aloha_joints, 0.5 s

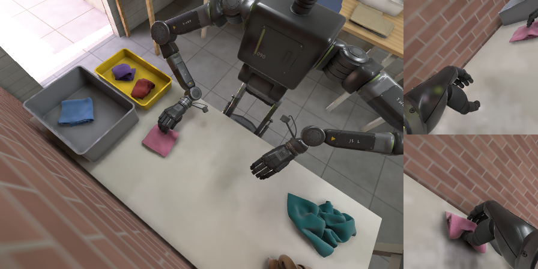R joints 47 52 -107 107 -54 -75 126, 451 -227 40, 75 1 -66, 66 1 75, 30, tips 15 25 125, 21 69 126, 4 69 125, -13 70 121, -27 72 109. L joints 96 72 -125 138 13 -44 80, 376 202 153, 22 -10 -97, -90 37 -25, 49, tips 15 -15 124, 21 -79 125, 4 -80 126, -13 -79 121, -27 -82 109. Torso joints 350. Base. Camera 719 106 892, -38 -20 -90, -60 80 7
[1.674, 1.257, -2.182, 2.411, 0.225, -0.769, 1.398, 0.52, 0.015, -0.015, 0.124, 0.021, -0.079, 0.125, 0.004, -0.080, 0.126, -0.013, -0.079, 0.121, -0.027, -0.082, 0.109, 0.824, 0.914, -1.874, 1.869, -0.945, -1.317, 2.191, 0.31, 0.015, 0.025, 0.125, 0.021, 0.069, 0.126, 0.004, 0.069, 0.125, -0.013, 0.070, 0.121, -0.027, 0.072, 0.109, 0.350, 0.000, 0.000, 0.000]

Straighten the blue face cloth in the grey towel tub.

[1.672, 1.256, -2.182, 2.410, 0.223, -0.768, 1.400, 0.52, 0.015, -0.015, 0.124, 0.021, -0.079, 0.125, 0.004, -0.080, 0.126, -0.013, -0.079, 0.122, -0.027, -0.081, 0.109, 0.782, 0.946, -1.904, 1.942, -0.995, -1.386, 2.177, 0.33, 0.015, 0.023, 0.125, 0.021, 0.070, 0.126, 0.004, 0.071, 0.125, -0.013, 0.071, 0.121, -0.027, 0.073, 0.109, 0.350, 0.000, 0.000, 0.000]
